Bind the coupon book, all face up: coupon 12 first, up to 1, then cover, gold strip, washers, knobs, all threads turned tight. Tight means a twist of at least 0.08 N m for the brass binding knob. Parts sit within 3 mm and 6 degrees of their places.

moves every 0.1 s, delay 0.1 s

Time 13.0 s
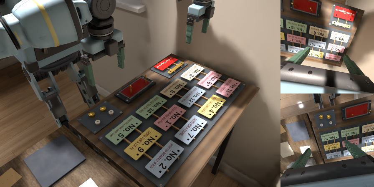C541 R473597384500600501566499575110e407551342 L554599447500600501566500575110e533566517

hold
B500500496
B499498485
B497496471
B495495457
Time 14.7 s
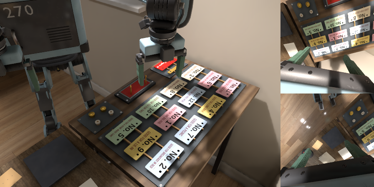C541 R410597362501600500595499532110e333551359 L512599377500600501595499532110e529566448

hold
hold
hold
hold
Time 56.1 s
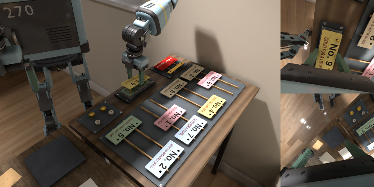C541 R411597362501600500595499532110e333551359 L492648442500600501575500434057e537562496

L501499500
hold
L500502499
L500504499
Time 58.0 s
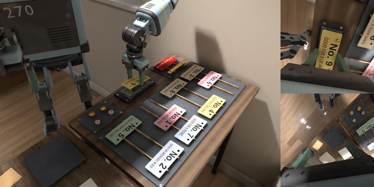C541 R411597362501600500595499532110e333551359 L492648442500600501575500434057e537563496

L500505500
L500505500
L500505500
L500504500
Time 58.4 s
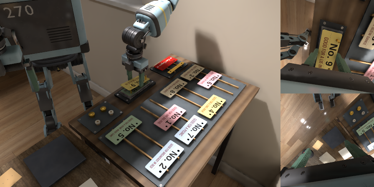C541 R411597362501600500595499532110e333551359 L492650442500600501575500434057e537564496

L500504500
L500505500
L500505500
L500505500
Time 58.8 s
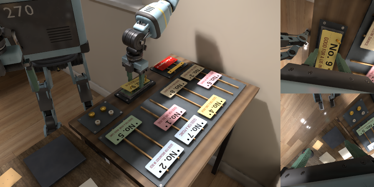C541 R411597362501600500595499532110e333551359 L492652442500600501575500434057e536565496

L500505500
L500505500
L500504501
hold
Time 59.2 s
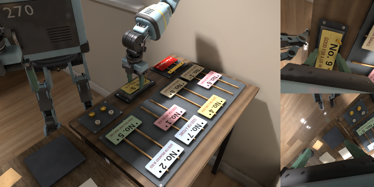C541 R411597362501600500595499532110e333551359 L492654442501600501575500434057e536566495

hold
hold
L500501500500500500510
L500501500500500500508
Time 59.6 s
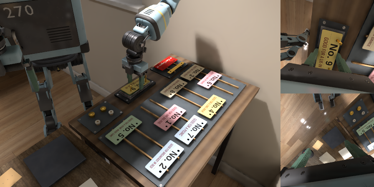C541 R411597362501600500595499532110e333551359 L492654442501600501575500434061e536566495

hold
hold
L500497500
L500489500
L505480500
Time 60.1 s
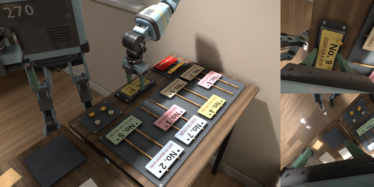C541 R411597362501600500595499532110e333551359 L492653442501600501575500434065e536565495

L515472500
L528472499500500500511
L542481498
L552491497
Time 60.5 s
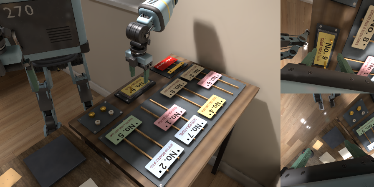C541 R411597362501600500595499532110e333551359 L500642442501600501575500434076e538552501

L555497497
L555501497
L553505498499501500500
L546511498
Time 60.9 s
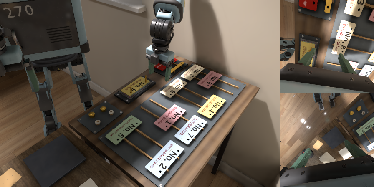C541 R411597362501600500595499532110e333551359 L524642441500600501575501434076e537545504

L532518499
L518521499
L507518500
L501511500
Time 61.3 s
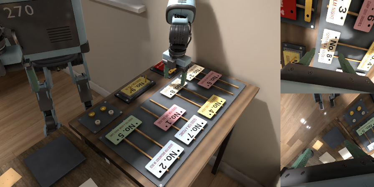C541 R411597362501600500595499532110e333551359 L536649440500600500575500434076e538549502

L499505500
hold
hold
hold
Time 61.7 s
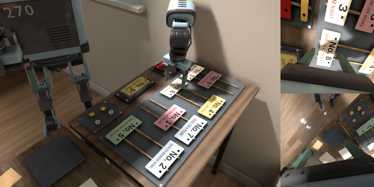C541 R411597362501600500595499532110e333551359 L536651440500600500575500434076e538550502

hold
L500506500500500500492
L500512500
L500514500
L500511500
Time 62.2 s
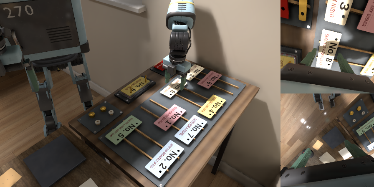C541 R411597362501600500595499532110e333551359 L536655440500600500575500434068e538553501

L499506500
L500502501
hold
L500500500500500500483
hold
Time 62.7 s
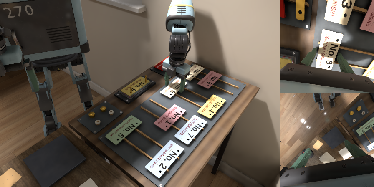C541 R411597362501600500595499532110e333551359 L536657441500600500575500434068e538554501

hold
hold
L500499500
L500492500
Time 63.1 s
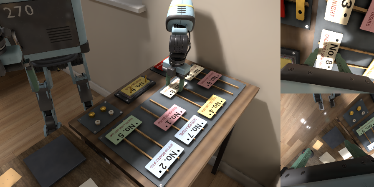C541 R411597362501600500595499532110e333551359 L536657440500600500575500434057e538554501

L499483500
L493471500
L483463501
L468468502
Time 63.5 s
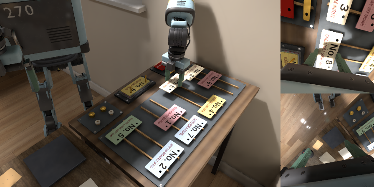C541 R411597362501600500595499532110e333551359 L532645441501600500575500434057e538546504

L455480502
L449492502
L447498502
L448500502
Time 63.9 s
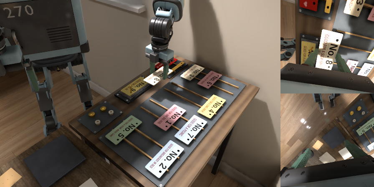C541 R411597362501600500595499532110e333551359 L512640441501600500575500434057e538547503

L451501502
L459503502
L468506501
L481508500
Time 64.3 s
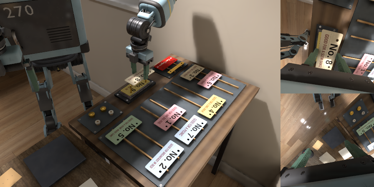C541 R411597362501600500595499532110e333551359 L494641442501600500575500434057e537557499

L492509501501500500500e500509493
hold
hold
L500500500
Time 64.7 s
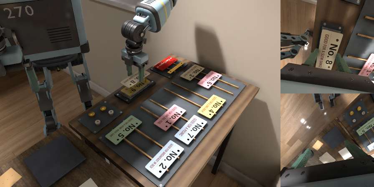C541 R411597362501600500595499532110e333551359 L492643442501600501575500434057e537560497

hold
hold
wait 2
L500502500
L500504500
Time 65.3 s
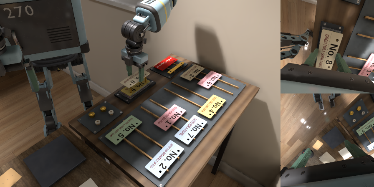C541 R411597362501600500595499532110e333551359 L492643442501600501575500434057e537560497

L500505500
L500505500
L500506500
L500506500
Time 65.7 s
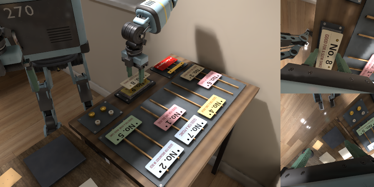C541 R411597362501600500595499532110e333551359 L492646442501600501575500434057e537561496

L500505500
L500505500
L500505500
L500506500
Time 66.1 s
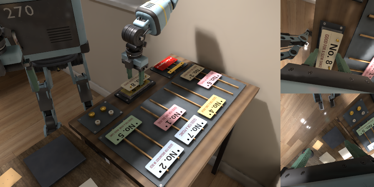C541 R411597362501600500595499532110e333551359 L492648442501600501575500434057e537563496

L500506500
L500505500
L500505500
L500506500
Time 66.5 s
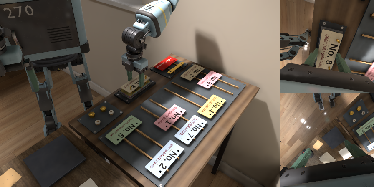C541 R411597362501600500595499532110e333551359 L492650442501600501575500434057e537564496

L500506500
L500505500
L500505500
L500504500
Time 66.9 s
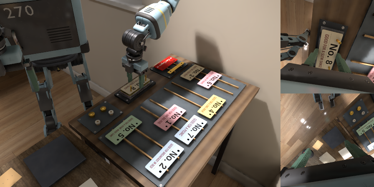C541 R411597362501600500595499532110e333551359 L492653442501600501575500434057e536565495

hold
hold
hold
L500500500500499500510
L500500500500499500508
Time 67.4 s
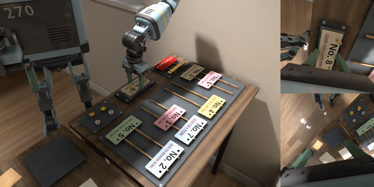C541 R411597362501600500595499532110e333551359 L492654442501600501575500434057e536566495

hold
hold
L500496500
L500487500
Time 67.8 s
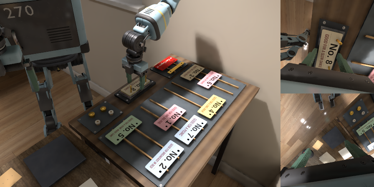C541 R411597362501600500595499532110e333551359 L492653442501600501575500434065e536565495

L505478494
L513472484
L522475473500501500511
L530485464
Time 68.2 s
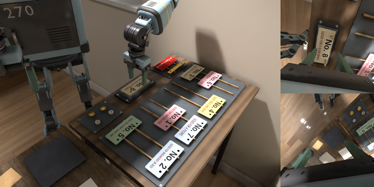C541 R411597362501600500595499532110e333551359 L497643436501600501575500434069e537561495

L534494458
L535499457
L535500457
L535500456
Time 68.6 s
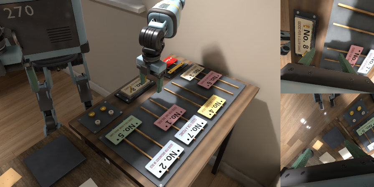C541 R411597362501600500595499532110e333551359 L512641418500600501575501434076e537566487

L536500456e496511471
L536500457
L535500457
L535501457
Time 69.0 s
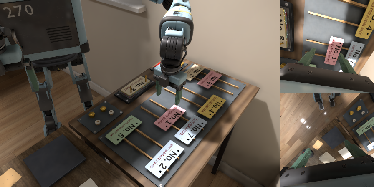C541 R411597362501600500595499532110e333551359 L527642399500600501575501434076e535571474

L535502457
L534506459
L528513466
L520519476
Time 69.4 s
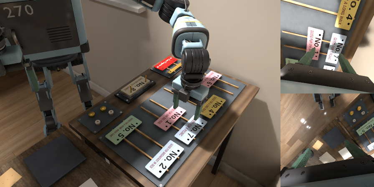C541 R411597362501600500595499532110e333551359 L541644382500600501575501434076e529575456

L511521487
L505517495
L502511499
hold
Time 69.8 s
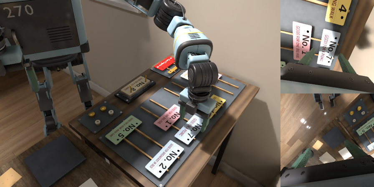C541 R411597362501600500595499532110e333551359 L544651379500600501575500434076e526578451

hold
hold
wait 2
L500507500500500500492
L500513500
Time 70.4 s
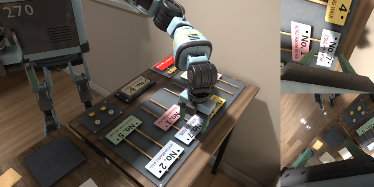C541 R411597362501600500595499532110e333551359 L544651379501600501575500434076e525578451

L500514500
L500511500
L500506500
hold
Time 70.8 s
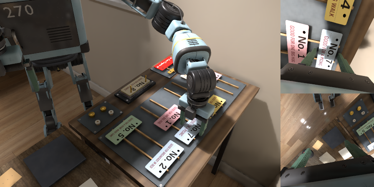C541 R411597362501600500595499532110e333551359 L544657379501600501575500434068e524580450

hold
L500500500500500500483
hold
hold
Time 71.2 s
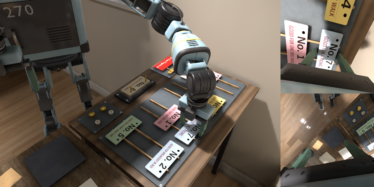C541 R411597362501600500595499532110e333551359 L544657379501600501575500434058e524580450

hold
L500499500
L500492500
L499482501
L495469507
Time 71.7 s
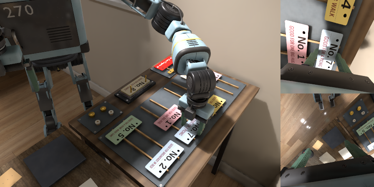C541 R411597362501600500595499532110e333551359 L544655379501600501575500434057e525579451

L488462515e519483525
L479469527
L470482537
L465493542
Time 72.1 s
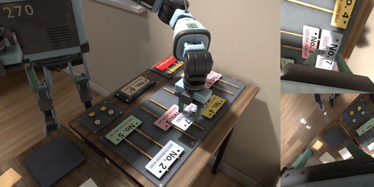C541 R411597362501600500595499532110e333551359 L537641387501600500575499434057e533573465

L464498543
L464500543
L465500544
L464501544
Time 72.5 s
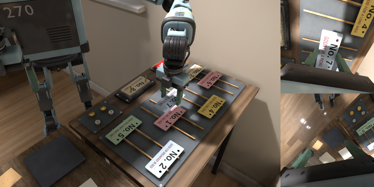C541 R411597362501600500595499532110e333551359 L522640405501600500575499434057e536568481

L464501544
L464501543
L465500543
L465500542
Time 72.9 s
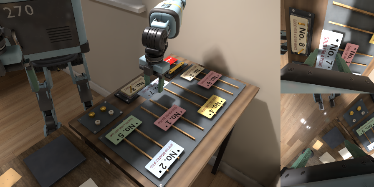C541 R411597362501600500595499532110e333551359 L507640424501600500575500434057e537562492

L467501540
L472503533
L479505525
L488508515
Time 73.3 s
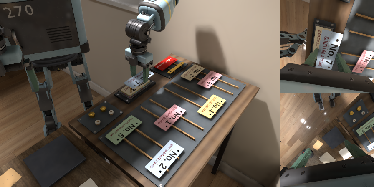C541 R411597362501600500595499532110e333551359 L494640439501600501575500434057e537560497

L495509507
L498506502
hold
hold
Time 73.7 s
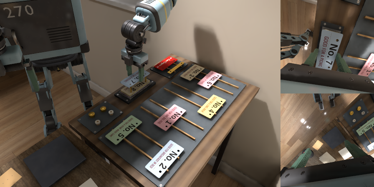C541 R411597362501600500595499532110e333551359 L492643442501600501575500434057e537561497

L501500500
L501502500
L501503500
L500504500
L500505500
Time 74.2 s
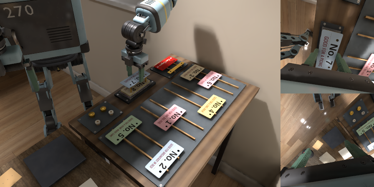C541 R411597362501600500595499532110e333551359 L492644442501600501575500434057e537561497

L500505500
L500505500
L500505500
L500505500
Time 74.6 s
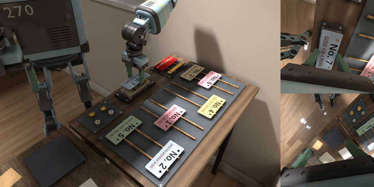C541 R411597362501600500595499532110e333551359 L492646442501600501575500434057e537562497

L500505500
L500505500500499500500
L500505500
L500505500
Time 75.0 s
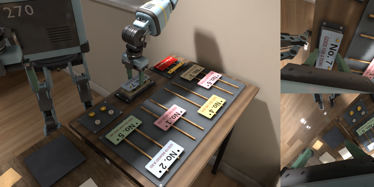C541 R411597362501600500595499532110e333551359 L492649442501600501575500434057e536564497

L500505500
L500506500
L500506500
L500505500
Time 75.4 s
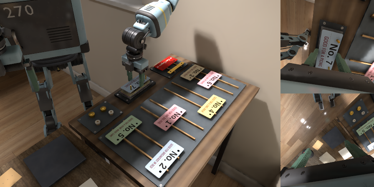C541 R411597362501600500595499532110e333551359 L492651442501600501575500434057e536565496

L500505500e501499497
L500505501e501499497
hold
hold
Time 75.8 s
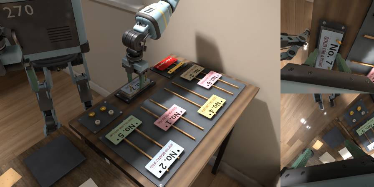C541 R411597362501600500595499532110e333551359 L492653442501600501575500434057e536565495

hold
hold
hold
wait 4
L500500499500500500510
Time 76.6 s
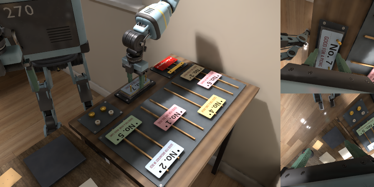C541 R411597362501600500595499532110e333551359 L492653442501600501575500434057e536565495

L500500499500500500508
L500500500
hold
hold
L500494500
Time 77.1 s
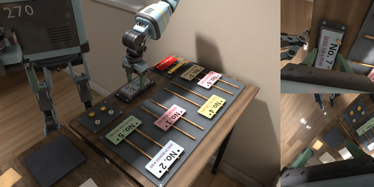C541 R411597362501600500595499532110e333551359 L492653442501600501575500434065e536565495

L501486500
L511477501
L523473504500500500511
L537478506
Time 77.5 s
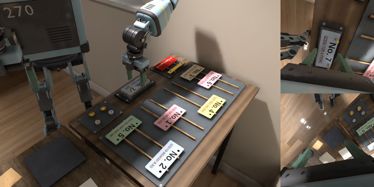C541 R411597362501600500595499532110e333551359 L495646443501600501575500434065e538556499

L547489507
L553496507
L554499507500501500500
L554499507
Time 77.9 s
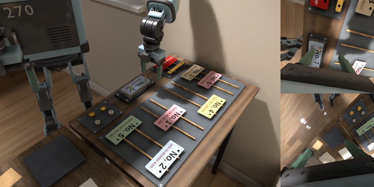C541 R411597362501600500595499532110e333551359 L515641446500600501575500434076e537542506

L553499508
L553499508
L553500507
L553500507
